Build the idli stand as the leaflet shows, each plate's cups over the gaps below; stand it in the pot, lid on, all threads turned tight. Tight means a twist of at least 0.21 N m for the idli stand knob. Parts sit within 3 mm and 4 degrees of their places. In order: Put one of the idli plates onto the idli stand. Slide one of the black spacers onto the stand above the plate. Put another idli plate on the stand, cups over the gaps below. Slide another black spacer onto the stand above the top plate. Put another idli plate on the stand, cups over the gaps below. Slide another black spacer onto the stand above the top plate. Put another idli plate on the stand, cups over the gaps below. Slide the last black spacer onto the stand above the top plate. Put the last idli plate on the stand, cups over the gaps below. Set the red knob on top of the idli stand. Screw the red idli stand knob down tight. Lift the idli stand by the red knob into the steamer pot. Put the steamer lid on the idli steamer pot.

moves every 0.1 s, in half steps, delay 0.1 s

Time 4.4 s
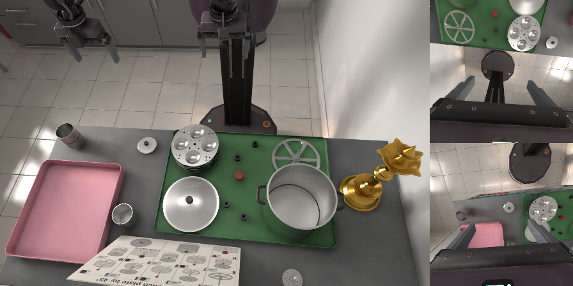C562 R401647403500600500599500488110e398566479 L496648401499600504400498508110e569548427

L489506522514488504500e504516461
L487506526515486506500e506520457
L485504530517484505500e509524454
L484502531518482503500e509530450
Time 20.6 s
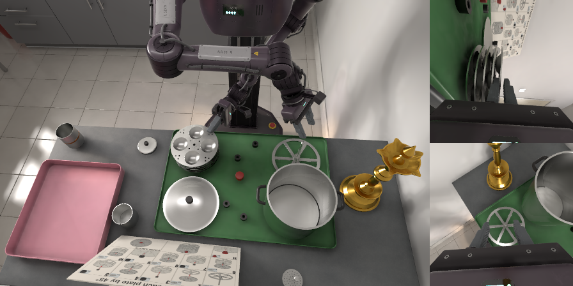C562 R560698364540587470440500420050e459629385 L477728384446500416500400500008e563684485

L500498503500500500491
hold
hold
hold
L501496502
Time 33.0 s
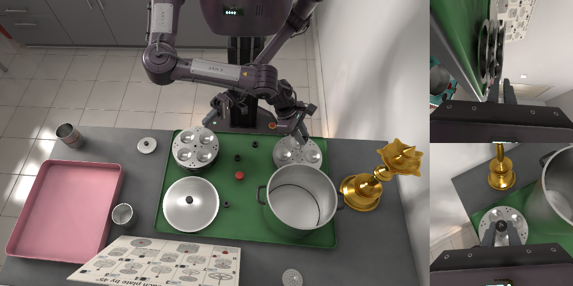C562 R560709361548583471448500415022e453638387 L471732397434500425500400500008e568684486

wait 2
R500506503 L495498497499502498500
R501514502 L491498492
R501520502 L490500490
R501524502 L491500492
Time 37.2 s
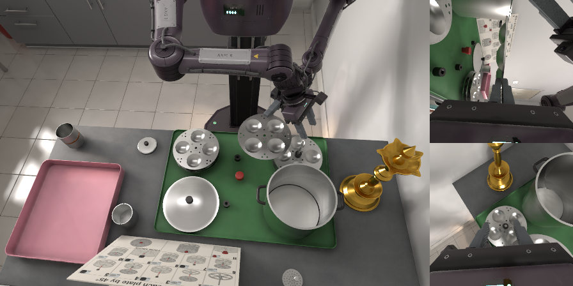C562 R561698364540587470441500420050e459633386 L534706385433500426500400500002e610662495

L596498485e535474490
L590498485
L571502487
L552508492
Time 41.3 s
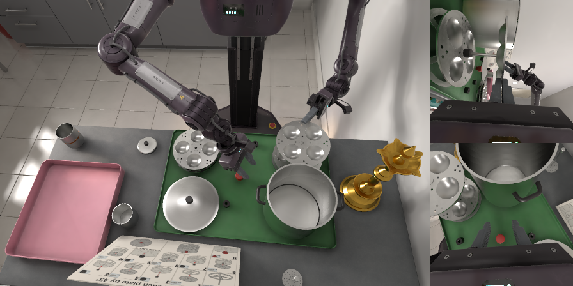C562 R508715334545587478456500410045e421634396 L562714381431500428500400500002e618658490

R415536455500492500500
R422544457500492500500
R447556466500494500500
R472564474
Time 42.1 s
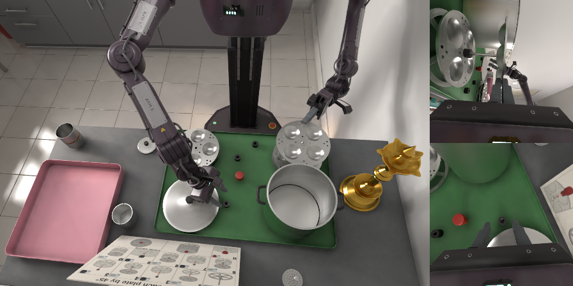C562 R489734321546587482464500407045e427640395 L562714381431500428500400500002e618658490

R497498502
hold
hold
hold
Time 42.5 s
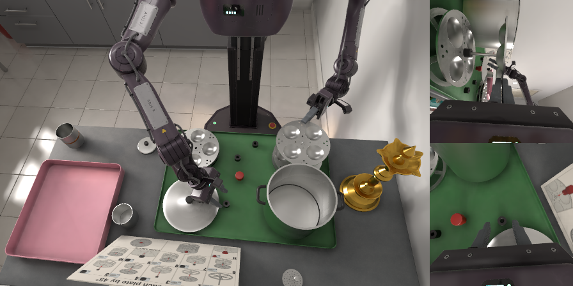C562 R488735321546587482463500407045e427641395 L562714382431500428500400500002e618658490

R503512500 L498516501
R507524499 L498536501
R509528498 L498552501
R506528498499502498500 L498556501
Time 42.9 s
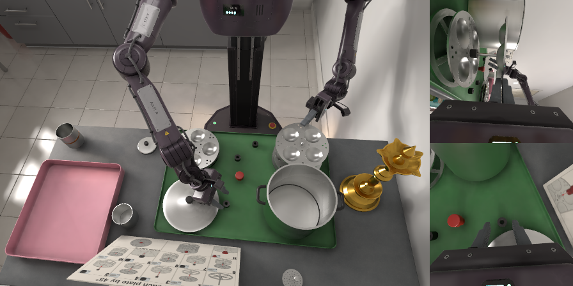C562 R490739320546587482463500407045e431643394 L562721381431500428500400501002e617662487

R507526499 L500556503
R504522499 L498550504
R506520501 L497536502
R506518501 L498522501
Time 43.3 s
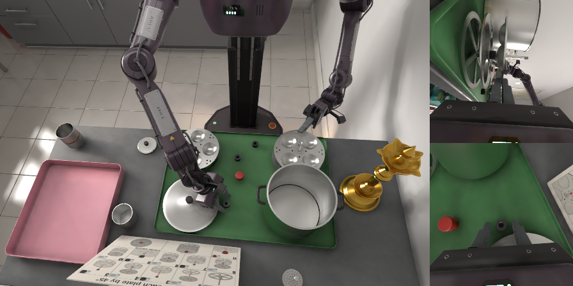C562 R491744319547586481463500407045e434646394 L562731382431500428500400501002e616667484

R503508500 L500510503
R498502501
hold
R498498504500500500467 L497496502500500500510
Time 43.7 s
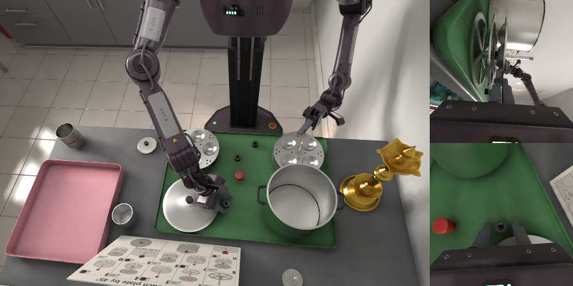C562 R492747319547586481463500407045e437647394 L562734382431500428500400500002e615669482

L498498501500500500509
hold
hold
hold
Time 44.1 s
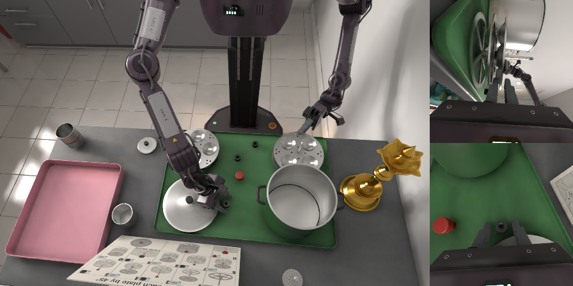C562 R492746319547587481463500407038e436647394 L562734381431500428500400500011e615669482

hold
hold
hold
R500494503 L501498504
R500478503 L512498516
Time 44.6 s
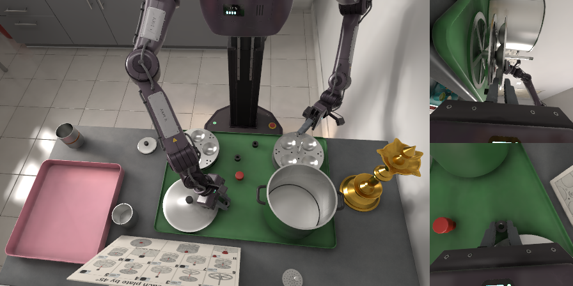C562 R492746319547587481463500407023e436647394 L562734382431500428500400500011e615669482

R501458504 L525498531500500500503
R513442513 L530498540
R529434520500502500500 L525498544
R544430529 L499498550
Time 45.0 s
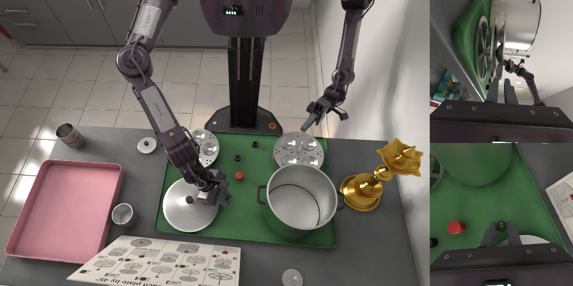C562 R495735321546587481462500408023e430642394 L568734389431500428500400500014e617664486

R554430536500504500500 L464500551500498500495
R561436541500506500500 L427502537500494500500e479500525
R567444546 L402502522500492500500e467516519
R573456547502504499500 L392502512500492500500
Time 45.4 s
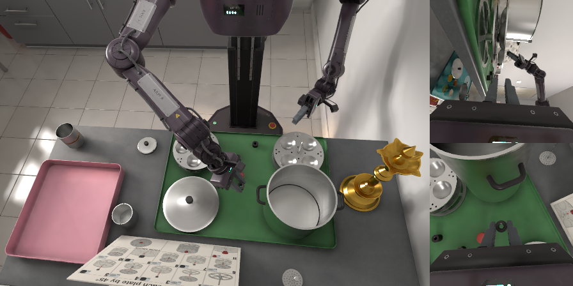C562 R507722328545587479459499409023e426638394 L557734397433500426500400500014e614663490

R578466550502506499500 L391502508500492500500
R582472552500506500500 L394502508500494500500
R584474554500506500500 L395502510500494500500
R582474552500506500500 L394502508500492500500
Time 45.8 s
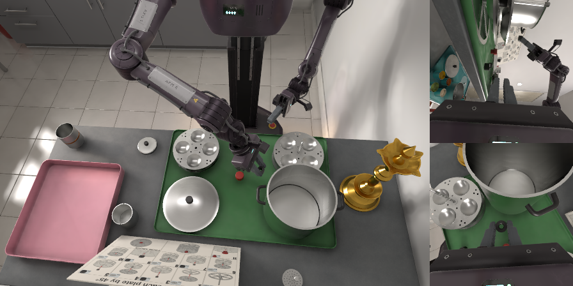C562 R527715341545587477455500411023e432637392 L531735398438499421500400500008e600671494

R581474553500506500500 L392502509502492499500
R581476553500506500500 L392502509502494499500
R581476553500506500500 L392504509500494500500
R580476552500506500500 L394502505500492500500
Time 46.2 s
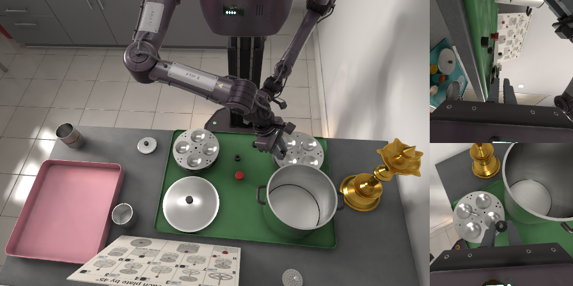C562 R542710351544587476451500413023e440638389 L510735400442500418500400500008e589675495

R574478548 L396502498500494500500
R562484540499504498500 L407502482502496499500
R546494529499504498500 L421500466502498499500
R524512517 L443500464
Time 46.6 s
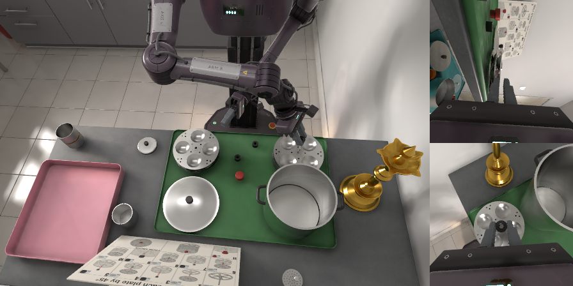C562 R559706361543586474448500415023e455638387 L486736395446500416500400500008e569682490

R508522507 L463500473
R501514502 L483500488
hold
hold
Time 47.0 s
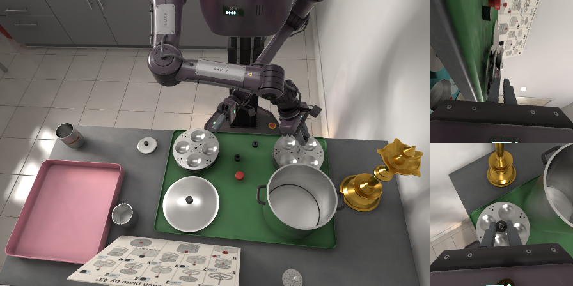C562 R560709361543586474448500415023e456640388 L481736391446500416500400500008e566683487

hold
R500500503
hold
hold
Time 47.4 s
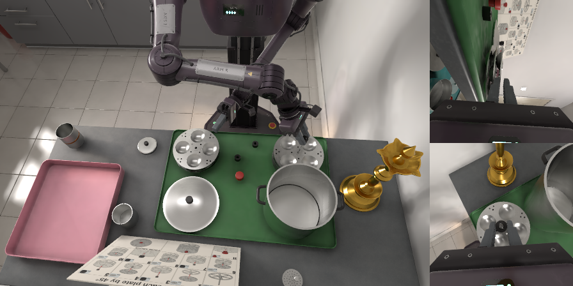C562 R560709362543586474448500415023e456640388 L482736391446500416500400500008e566683487

L501500502
hold
hold
hold
R498508501 L495500494
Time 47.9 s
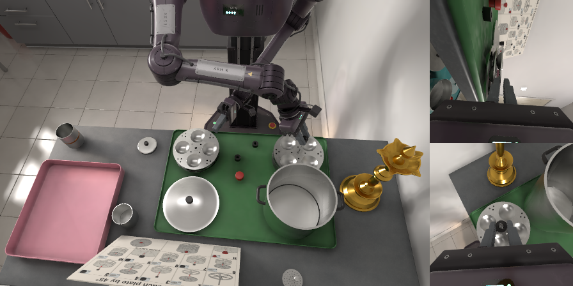C562 R560709362543586474448500415023e456640388 L482736391446500416500400500008e566683487

R498516501 L491498489
R498522501 L489498486
R501526502 L490500487
R501540502 L492498486498498501500
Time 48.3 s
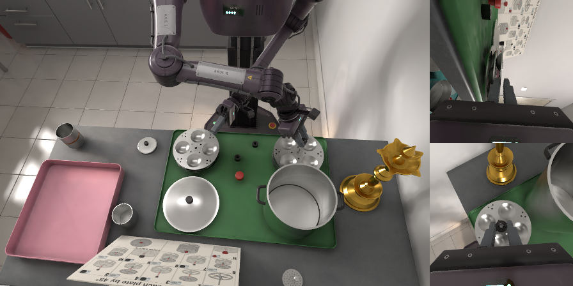C562 R560714361543586474448500415023e456641388 L480736389446500416500400500008e565684485

R500556503 L491498489
R500562503 L491500489
R500558503 L491498489
R500544503 L491498489e500508484
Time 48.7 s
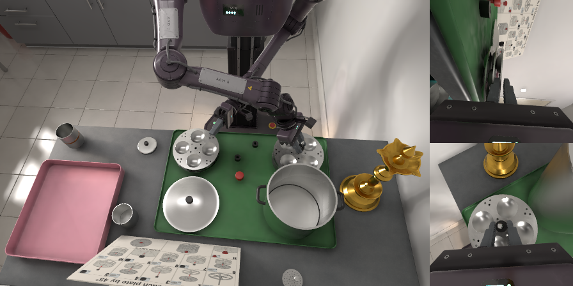C562 R560726361543586474448500415023e457646390 L478736386447499415500400500008e562685483

R500528503 L494500492e505508483
R500514503 L496500495
hold
L500498503
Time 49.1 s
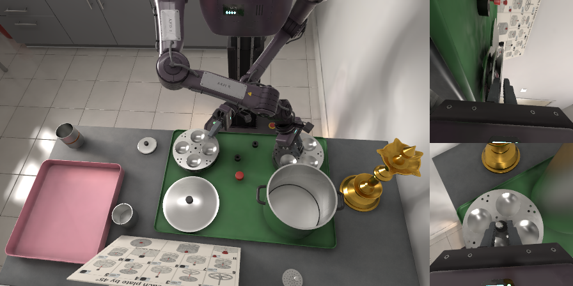C562 R560731362543586474448500415023e458649391 L477736384447500415500400500008e562686481

R500500500500502500513 L500498503500500500492
hold
hold
hold
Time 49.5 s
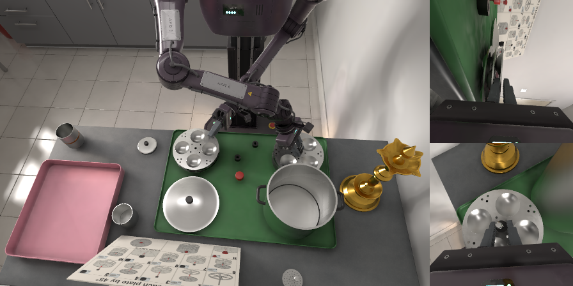C562 R560731361543586473447500415023e459649391 L477736384447500415500400500002e562686481

L501498502
hold
R498494504 L500494503
R497480505 L500478503
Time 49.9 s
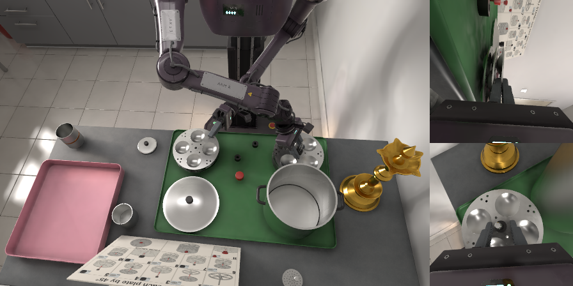C562 R560731362543586473447500415036e458649391 L477736384447500415500400500002e563686481

R492464506 L503462500
R490444510 L513454500
R490428510501500502514 L527454502
R497416510500504503500 L553454499
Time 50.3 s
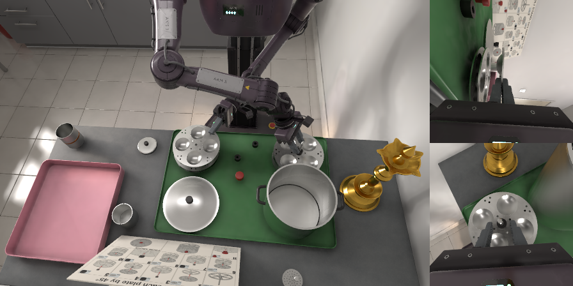C562 R558722363543586473447500415036e456646390 L479728384446500416500400500002e565685484

R506414508498508501500 L577458497
R514420504500508500500 L589458496
R515430503501508502500 L593456495
R512448503501506502500 L596458495
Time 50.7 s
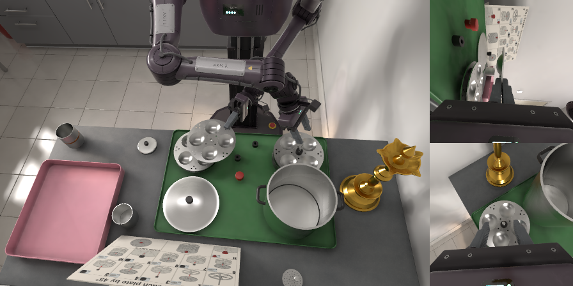C562 R559704364541586471443500418050e456639388 L496719383446500416500400500002e576681491

R507466502500504500500 L596460495
R502482503 L596464492
R500492503 L595468491
R498498501 L597472490
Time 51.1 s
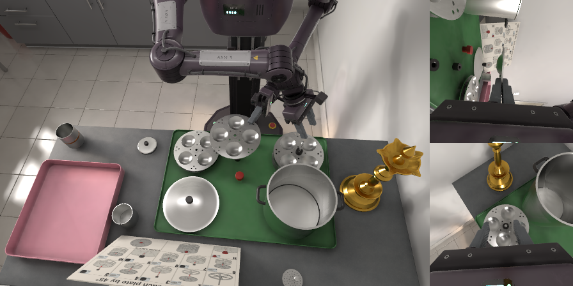C562 R561698364540587470440500420050e459635387 L518711382446500416500400500002e591673496

L598476488
L600484487
L600488487
L598492485e545472492
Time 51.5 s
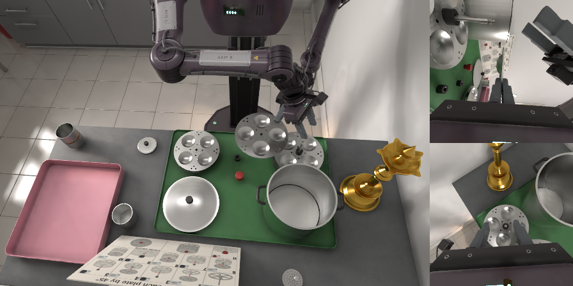C562 R561698364540587470441500420050e459635387 L543707378446500416500400500002e605664498

L599496483
L599498483
L593498485
L574502487
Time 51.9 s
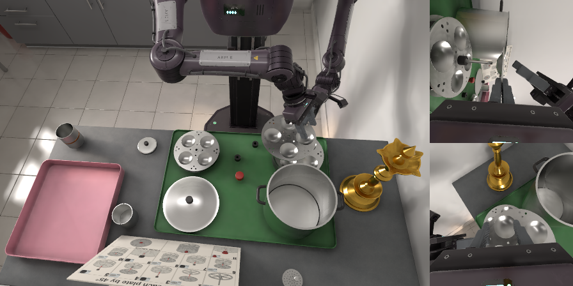C562 R561698364540587470441500420050e459635387 L562706375446500416500400500002e611659496

L552506492
L527514496
L508520501
L501514502
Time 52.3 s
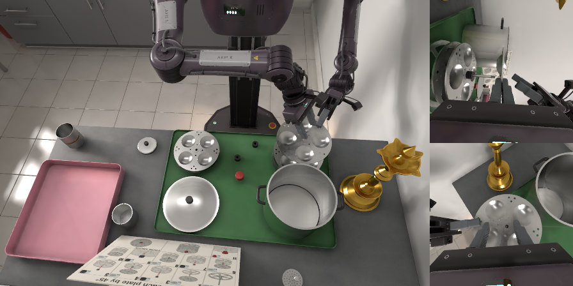C562 R561698364540587470441500420050e459635387 L572709373446500416500400500002e614659494

hold
hold
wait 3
R497496502 L497496502
hold
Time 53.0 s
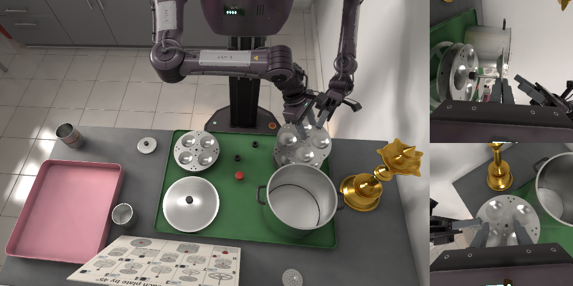C562 R561698364540587470441500420050e459635387 L573710373447500416500400500002e613660494

hold
hold
R478506505500506500495 L498502504
R455516508500510500500 L501506504
R431524509500514500500 L500508503
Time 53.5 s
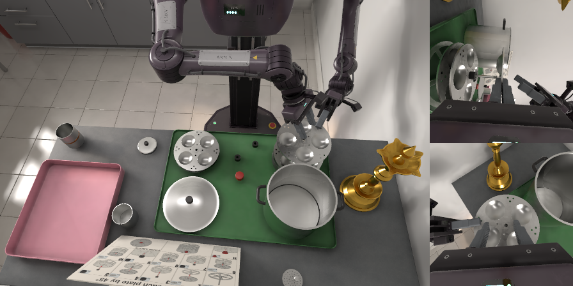C562 R558699364539587469438500421050e455636387 L573711373447500415500400500002e613660494

R415528512500516500500 L497510502
R406532514500518500500 L497510502
R403536513500520500500 L498508501
R403536513500520500500 L498504501
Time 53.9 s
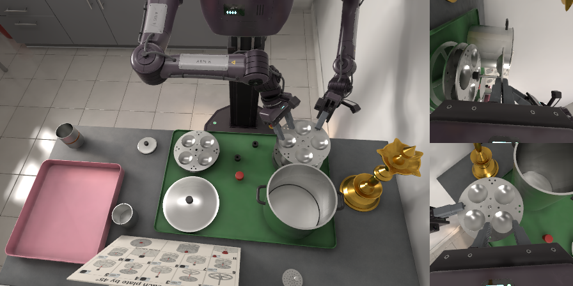C562 R542705366536587465430500428045e442639389 L573713374447500415500400500002e613661493

R405536512500520500500
R405538512500520500500e426504536
R405540512500520500500
R406544511498520501500
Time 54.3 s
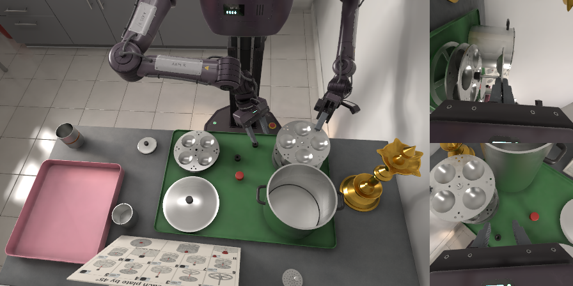C562 R521713368530587460420500440045e425642397 L573714373447500415500400500002e613661493

R414552507498518501500
R437564501500512500500
R463570496500508500500
R487558493
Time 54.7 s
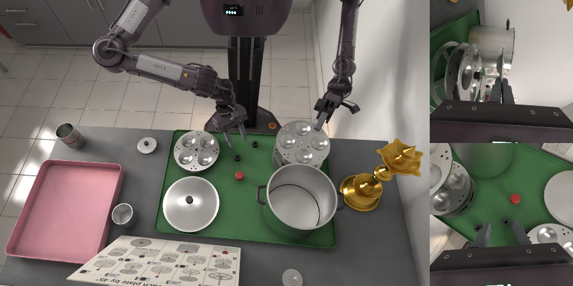C562 R503725369524587456413500451045e412645407 L573714374447500415500400500002e613661493

R499540496
R502520499
hold
hold
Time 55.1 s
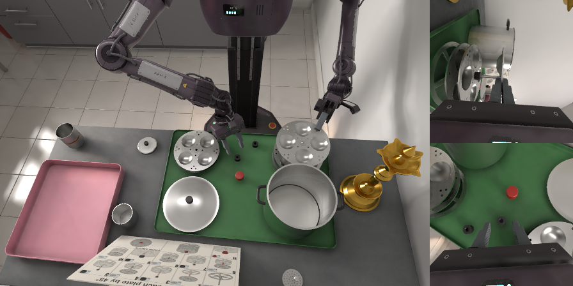C562 R502735367523587456412499452045e412648408 L573714373447500415500400500002e613661493

hold
hold
hold
R500498500
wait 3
R503516498 L500518503
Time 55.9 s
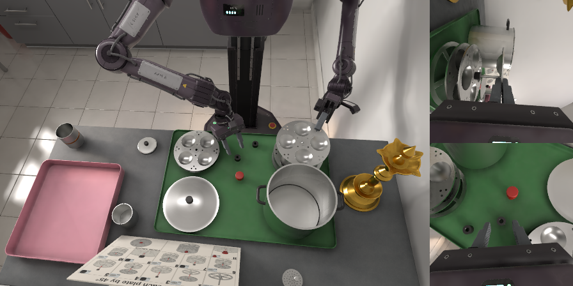C562 R502735367523587456412500452045e412648408 L573714373447500415500400500002e613661493

R505534493 L500538503
R504540492 L498550501
R504536492 L498550501
R505530493 L500538503
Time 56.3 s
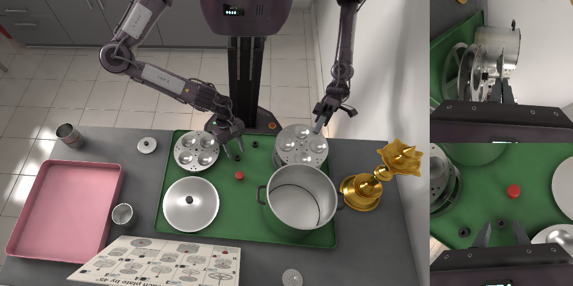C562 R503742365523587456412499452045e415651407 L573723373447500415500400500002e612667489

R502524493 L498526504
R499514498
R500504503 L498502501
L498498501
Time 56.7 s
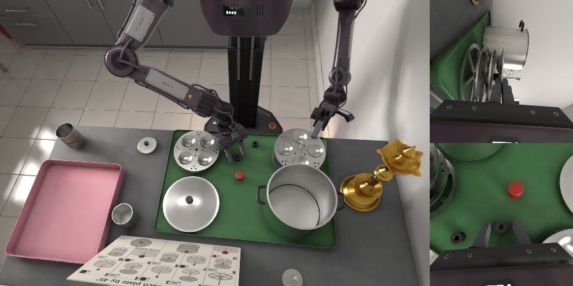C562 R504746364523587456412499452045e417652407 L573728374447500415500400500002e611668487

R498498501502500499467 L498498501499500498510
L500498503499500498509
hold
hold
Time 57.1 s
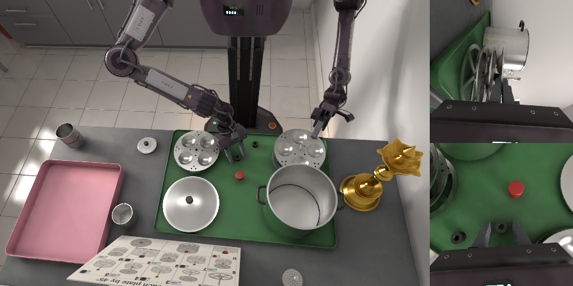C562 R504746364524587457412500452045e417652407 L573728374447500415499400500008e611668487

hold
L498498501
hold
hold
R500496503 L501498504
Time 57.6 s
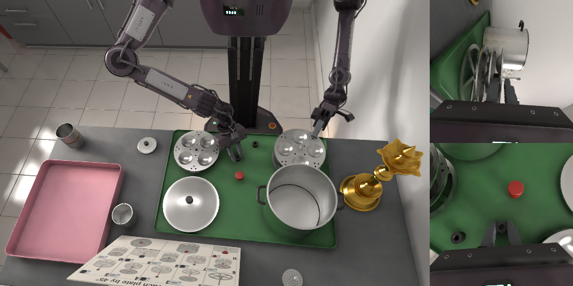C562 R504746364524587457412500452023e417652407 L573728374447500415500400500011e611668487

R500478503 L509498518
R501458502 L517500535500500500503
R513442500500498500500 L522500544
R527430499500492500500 L519498549
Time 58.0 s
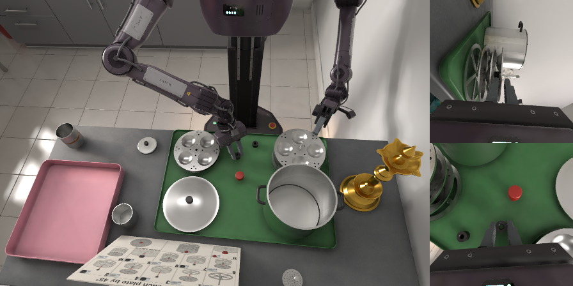C562 R505738364524587457412500452023e416650406 L576728380447500415500400500011e612665491

R543424499500488500500 L498500555
R557422498500486500500e533476464 L471502559500502500497e497478522
R568430499500482500500 L437506550e494490515
R579440496500478500500 L412508534500504500500e485506507
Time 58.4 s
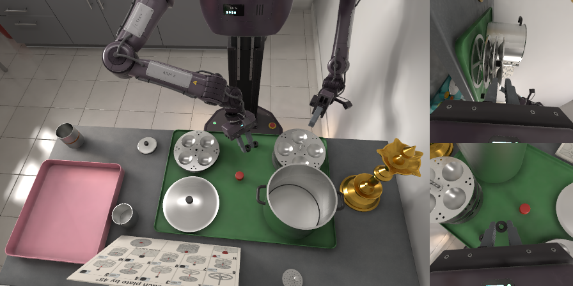C562 R517722364529587460418500442023e422645399 L570729391446500416500400500014e611660495

R586452495500476500500 L399512524500506500500e478518502
R592460496500476500500 L395512520500506500500e478524497
R593464498500476500500 L395512520500506500500e475526494
R593464498499474498500 L395510520e472528494
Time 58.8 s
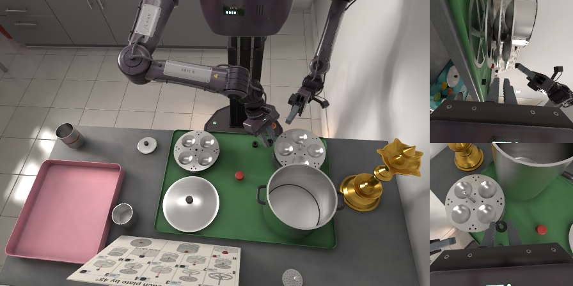C562 R537713362536587466431500428023e438642391 L547732395442500418500400500008e606665495

R590466497499474498500 L397512521500506500500e469530494
R584468497500476500500 L397512521500506500500e465530492
R570474498500482500500 L398512520500506500500
R553488499499486498500 L397512518500506500500
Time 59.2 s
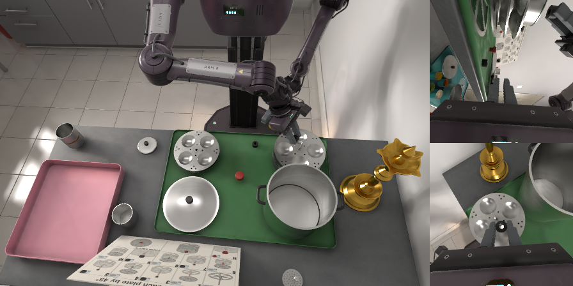C562 R554707362541587472443500418023e450639388 L528734399440499420500400501008e600670494

R528506500499492498500 L395512520502506499500
R508518501 L395512520500506497500
R498516501 L395512520499506498500
L397512518500506500500
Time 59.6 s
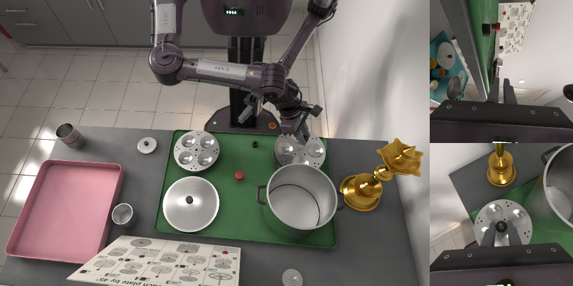C562 R560709361542587474447500415023e457639388 L505737402437500423500400501008e590677492

L397512515
L399512509502504499500
L407508490502504499500
L421504471500504500500
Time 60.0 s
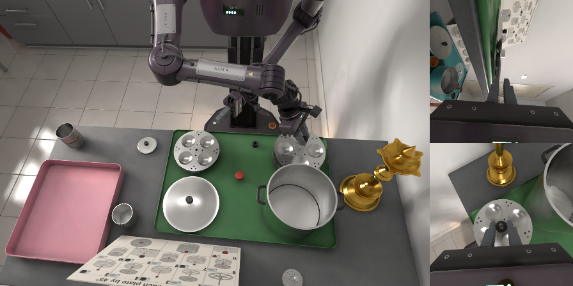C562 R560710361543587474447500415023e457640388 L480740403434500425500400500008e573684486

L442500469
L464500477
L483498491
R501498504
